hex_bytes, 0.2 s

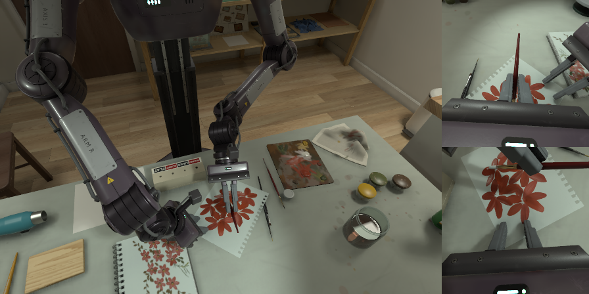R -55 642 289, 42 84 33, 62 0 -78, 30. L 33 595 318, 11 60 -79, -99 0 -14, 8. Base. Camera 658, 0 74 67, 100 -1 0

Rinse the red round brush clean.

800800800800800800B9C7F97FC800800800800ECC800800800
